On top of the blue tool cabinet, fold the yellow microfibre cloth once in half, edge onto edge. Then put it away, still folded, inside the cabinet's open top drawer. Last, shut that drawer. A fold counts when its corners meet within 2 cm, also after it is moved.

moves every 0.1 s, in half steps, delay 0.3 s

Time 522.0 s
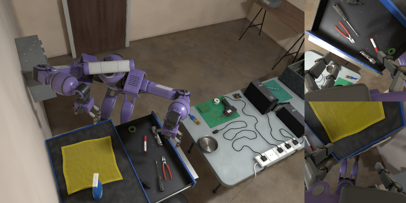C549 R432813474500600500404500528128e361767516 L561822446500600500404500528128e587798517

hold
R500496500 L500496500
R500486500e498512488 L500486500e500488500
R501474502e499514480 L500474500e500476503
R500464500e502500483 L500462500e500464503
R500454500498500501500e504488489 L500454500e500456503
R501444502e508480491 L498444501498500501500e498448504
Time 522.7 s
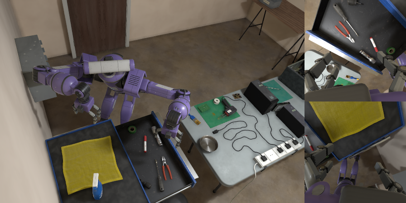C549 R432811474500600500404500528128e361768515 L561821446500600500404500528128e587797517

R501448502e508476494 L500446503e498448504
R500452503500500500500e506472498 L501452502e499448506
R500454500e504466502 L500454500e499444508
R500452500e505464503 L500452500499500498500e498440510
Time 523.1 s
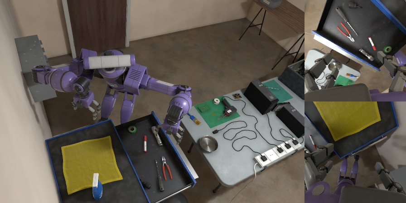C549 R432800474500600499404500528128e362766512 L561809446499600499404500528128e586787518

R500456500e507466505 L500456500e499442511
R501462502498500501500e507468505 L501462502e499444511
R501464502e505468506 L500464500e500444513
R500458500e506464508 L500458500498500501500e497432515
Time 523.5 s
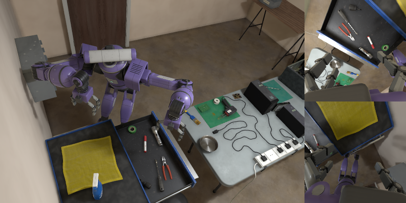C549 R433789474500600499404500528128e363759512 L561799446500600499404500528128e586775519

R500458500e506462511 L500458500e497426518
R500460503e507464512 L500462503e494420521
R500460500e507462515 L498458501e489406524
R500460500e510460518 L500456500e479386528
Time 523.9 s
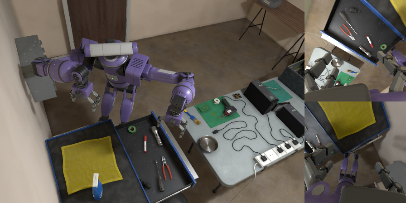C549 R433780474499600498404500528128e365751514 L561790446499600498404500528128e586761522

R500464500e510464518 L502460499500500500500e470384527
R499472498e511472517 L502470499e467396519
R499482496502500499500e511476520 L500484497502500499500e463406512
R499496493e509490514 L499494496e470436504
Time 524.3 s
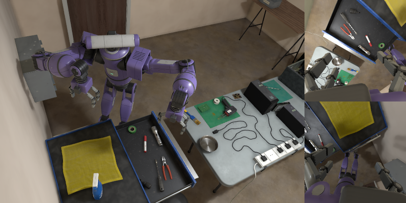C549 R433771475499600498404500528128e367743517 L561781447499600498404500528128e583740527

R498508494502500499500e504506502 L498506494502500499500e486478499
Le499504496
L500496497
R501490502498500501500
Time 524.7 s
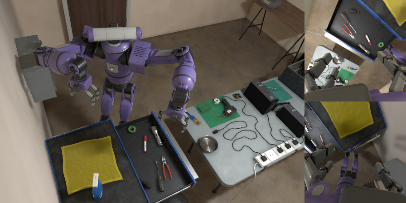C549 R432767474500600499404500528128e369737521 L561777446500600499404500528128e575719530

R501496504
hold
L502498499
L507498499498500501500
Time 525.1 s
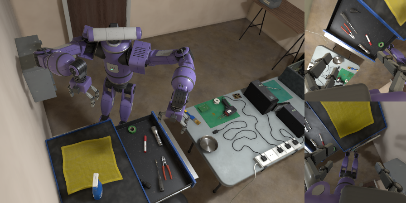C549 R432769474500600500404500528128e369739520 L561779446500600500404500528128e574720529

L513496503
L518496506497498503500e510504510
L521498506497498503500e510502512
L523500507498498504500
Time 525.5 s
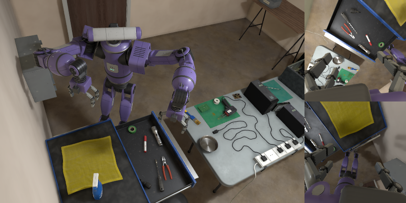C549 R432769473500600500404500528128e369739520 L562778446500600500404500528128e575720529

L528500506498498504500
L531504506498500504500e519516513
L530508509497500505500e520516512
L528510509498500507500e521522514
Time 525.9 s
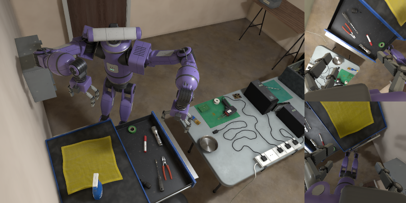C549 R432769474500600500404500528128e369739520 L566778447498600498404498527128e578722532

L526516507498500507500e523528509
L524522504498502507500e522530508
L520526502499504508500e521532506
L513532503500506510500e516536500
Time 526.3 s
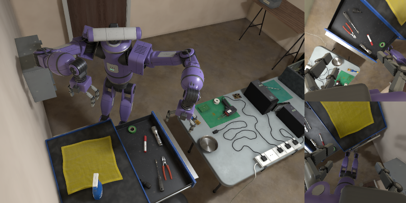C549 R432769474500600500404500528128e369739520 L573780449493600496404494527128e583726535

L504536499500506510500e517542496
L495538494500508510500e515544490
L487540490502512509500e511542486
L477542485502514509500
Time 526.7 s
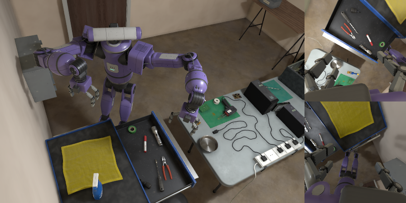C549 R432769474500600500404500528128e369739520 L577787450486599496406487530128e587734536

L465540479499516508500e503546472
L457544478501518507500e496540467
L449536475501520507500e490532462
L439532472501522507500e486530457
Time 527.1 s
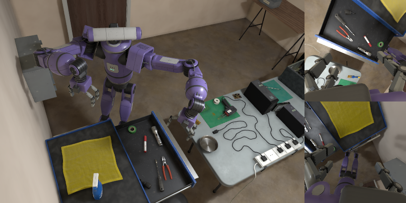C549 R432769474500600500404500528128e369739520 L574794447479598498409481537128e590744532

L435524471498522504500e481528454
L432524470498524501500e476526452
L429518467499526498500e470514450
L425518468497528497500e467512450
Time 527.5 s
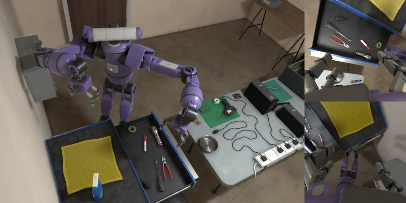C549 R432769474500600500404500528128e369739520 L561803441473596503418476552128e588752524

L425500465495526497500e465500454
L429498470495526494500e461496452
L430496474495526491500e459490456
L433490475495526491500e457488457
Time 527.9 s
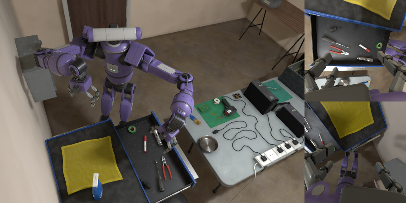C549 R432769473500600500404500528128e369739520 L545807434476597506430478568128e582756513

L436484475494524492500e460482463
L441484478492522491500e462478469
L448478480492520491500e463480471
L453476484494518489500e464478475
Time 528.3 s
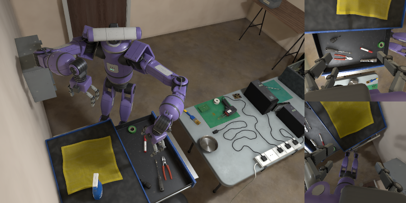C549 R432769474500600500404500528128e369739520 L530806428483598508444484581128e572755503

L459482487494516489500e467478478
L463476486492516491500e472476484
L469480487494514492500e473480486
L475484492497510493500e477486488
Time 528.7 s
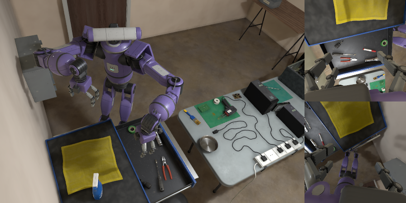C549 R432769474500600500404500528128e369739520 L519802424492600505455492589128e564750496

L479484494496508495500e484484493
L486490496496506495500
L492492496
hold
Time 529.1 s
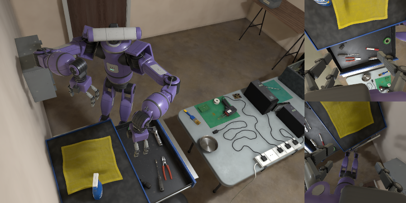C549 R432769474500600500404500528128e369739520 L513797422498600502463498593128e558746493

L500500500500500500500
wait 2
R506484508500500497500e499480508 L497500497500500500497
R515464516499500493500e500456518 L492500494500500500488
R528434529500500487500e499424534 L487500490
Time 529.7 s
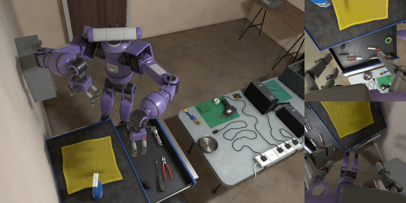C549 R432769474500600500404500528128e369739520 L511796421500600500466500594128e556744492

R540412540500500482500e501406546 L483504488500500500478
R545396546498500476500e500424541 L479508484
R546390547499500473500e503450529 L478508482500500500477
R546392547499500470500 L476510481
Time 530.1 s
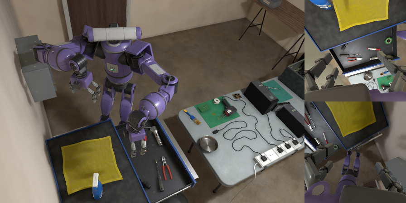C549 R436761477505600500404505528128e369730524 L509796420500600500466500594127e554744491

R548392546498500468500 L476512481499500498487
R549392548499500467500 L476514481
R549390548499500464500 L478514482498502501486
R549390548499500464500e501476520 L479516481
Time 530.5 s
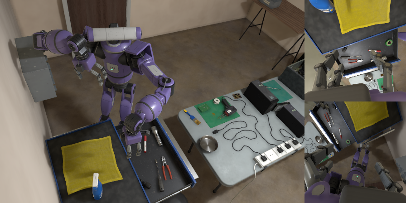C549 R446738487524597498407524528128e370717531 L505798416500600501466499594095e548746487

R548390546498500463500e501476520 L476516481500500500485
R548390546498500460500e500480518 L476518481
R546390547500500459500 L476518481499500498485
R546390547499500457500 L478520482
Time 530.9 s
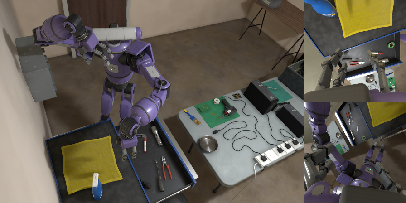C549 R456714498548588497416547528128e370711535 L500801412500600500467500594074e543748484

R549388548497500456500 L478522482500500500481
R551388546498500450500 L476526481
R549390545497498446500e488504507 L475528479498500501486
R544394541497500446500 L476530481
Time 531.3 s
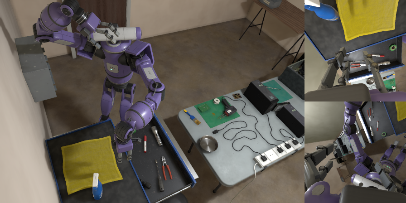C549 R467689508572570496434570527128e371707538 L495805408501600500466500594052e535750481

R540398542498500450500 L479530484
R531426532498500466500 L487526490
R522454518499500480500 L494516492
R513478507 L499506496
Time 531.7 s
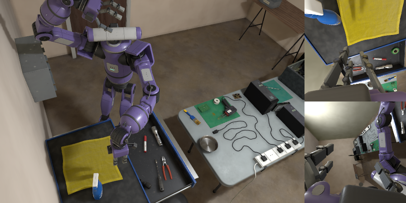C549 R477665518592538495464590525128e370706540 L490811404500600500467500594030e528753479

L499504498
hold
hold
hold
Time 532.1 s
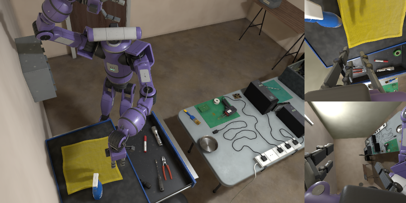C549 R482653523597522494480595525128e371705540 L488815402500600500466500594030e524756478

hold
hold
hold
hold
R498506494502500499500 L500508500502500499500
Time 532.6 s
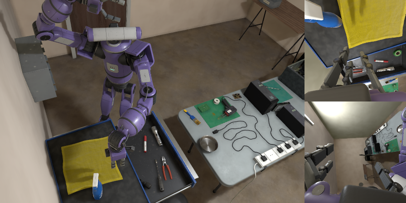C549 R482653523597522494480595525128e371705540 L487815402500600500466500594030e524756478

R497518487e500528472 L500528500e508536488
R495534481502500499500e504550451 L498548501504500499500e524568478
R497550477504500499500e505564442 L502562499e533588473
R501550494e506560451 L501554494e532586479
R503548510e504554461 L502544499e524578485
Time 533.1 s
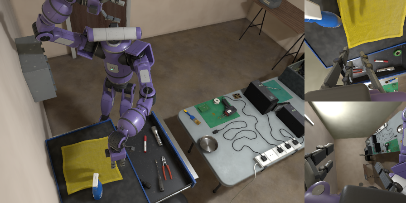C549 R482655523598521495481595525128e371708538 L487817402500600500466500594030e525759477

R503542516e504546471 L501538504e517568486
R500536510e507542477 L500532503e516562487
R500540503e508546475 L498538501e513566487
R501540502e509544477 L500536497500500500500e511564488
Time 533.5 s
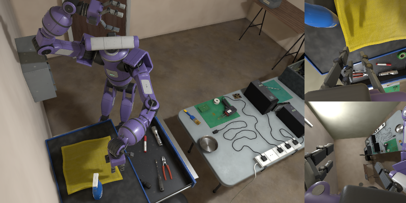C549 R481667519598521495481594527128e371722527 L487831402501600502467498594030e531778472

R504538505498500501500e512542480 L500536497e508562491
R503536510e510542481 L500532503e506562492
R502538512497498500500e509542482 L500532503498500501500e505562493
R501538507e509542482 L500532500e502560493
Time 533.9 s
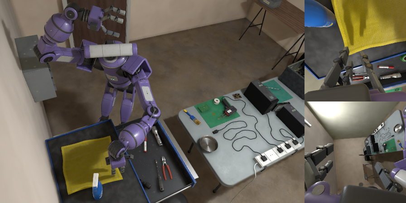C549 R481676520598521495481594527128e372732522 L487839402501600502466498594030e534792470

R501530504e514536486 L500526497499500498500e499556493
R504518505498500501500e518524490 L499514498e495546494
R503504507e513508494 L498500501500500500500e495526497
Re503502497
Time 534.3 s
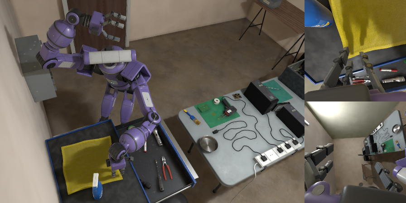C549 R482684522598521495481595525128e375741518 L488846402500600501466499594030e535805468

L500502500500500500500
hold
hold
L498510494
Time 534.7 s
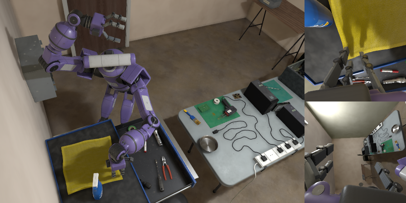C549 R483686524598522495480595524128e378743517 L487847402500600500466500594030e534811467

L493514488e490498498
L490518485500502500500e489492496
L490518485e489494496
L494512489e493496498
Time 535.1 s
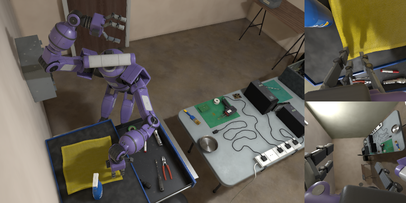C549 R482686523598522495480595524128e377743516 L487848402500600500466500594030e533812467

hold
hold
hold
L500502500
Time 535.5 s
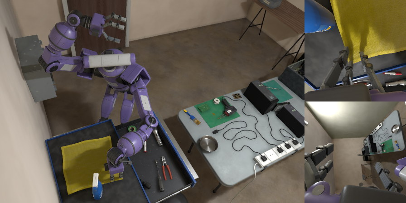C549 R482686523598522495480595524128e377743516 L485851399500600501467499594030e531810466

L500506500
L500510500
L498512501
L498512501498502501500
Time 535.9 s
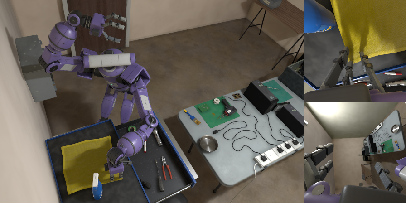C549 R482686523598522495480595524128e377743516 L486851398500600500467500594030e531810466

L500512500
L500512500
L500512500
L500516500
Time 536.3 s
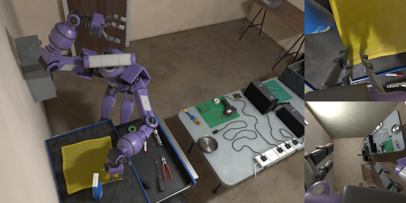C549 R482686523598522495480595524128e377743516 L485853399500600500468500595030e532811466

L500500500
hold
hold
hold
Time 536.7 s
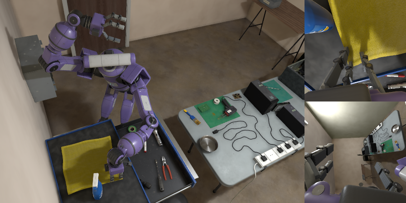C549 R482686524598522495480595524128e377743516 L485854399500600499468501595030e532812467

hold
hold
L500506500502498499490
L500510503502498499490
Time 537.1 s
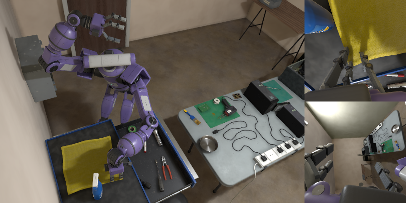C549 R482686523598522495480595524128e377743516 L485854399500600499468500595030e532812467

L498510504502500499490
L498510507502500499490
L498508510500500500490
L497508513501500502490
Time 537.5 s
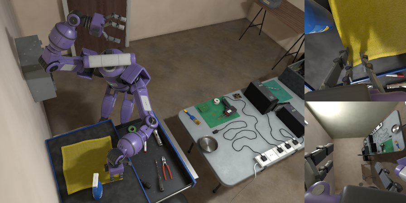C549 R482686523598522495480595524128e377743516 L485854399500600500467500594029e532812466

L496510514503500500490
L498508510502500499495
L498508507502500499495
L499510506503500500495
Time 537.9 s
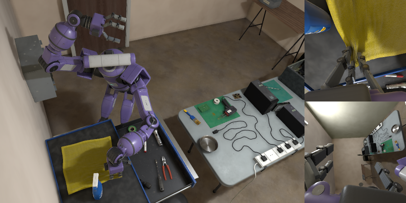C549 R482686523598522495480595524128e377744516 L485855401500600499467501595010e533813467

hold
hold
hold
hold
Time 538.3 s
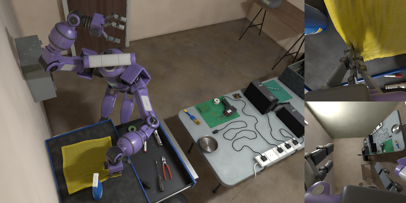C549 R482686523598522495480595524128e377743516 L484855402500600500467500595001e534813467

hold
L499494506
L498476510e510476502
L492448522500500500500e517450502
L486428537e521432504
L480426555e525434508
